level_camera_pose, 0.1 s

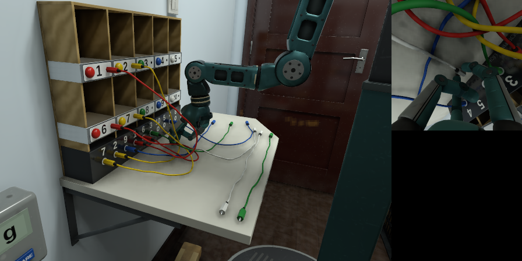R -44 342 811, -48 86 19, -80 -51 31, 30, tips 0 30 106, 17 10 153, -18 10 152. Base. Camera 353, 1 35 94, 100 -4 0
R489586453452586519420449531030t500500500i500500500m500500500 B500500500

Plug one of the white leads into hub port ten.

R489586453452586519420449531004i478487487m521488488
